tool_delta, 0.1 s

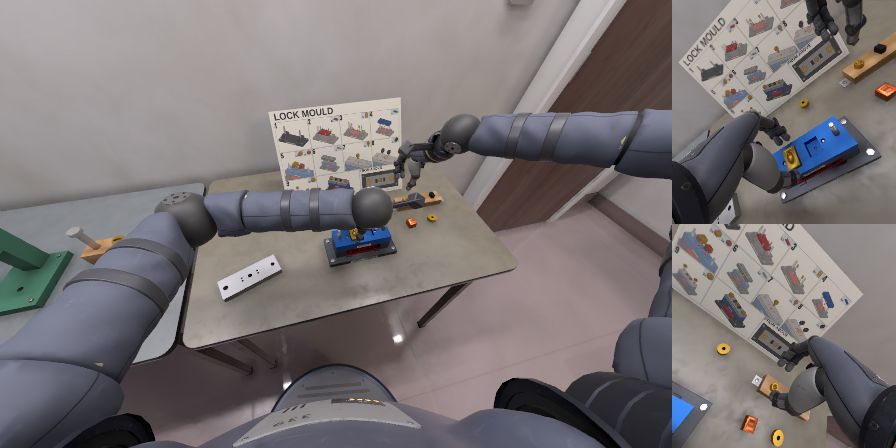R 199 422 509, 0 100 0, -28 0 96, 38, tips 15 20 124, 24 74 125, 6 74 125, -10 40 66, -21 39 60. L 50 470 368, 1 100 1, 25 1 -97, 46, tips 15 -16 124, 24 -77 126, 7 -78 126, -10 -40 59, -22 -40 54. Camera 564, 0 77 63, 100 0 0

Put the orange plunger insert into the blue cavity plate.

R497494506500500500501t500500500i500500501m500500501r499500500l501500501 L496500475500500500501t500500500i500500500m500499500r500500503l501501504
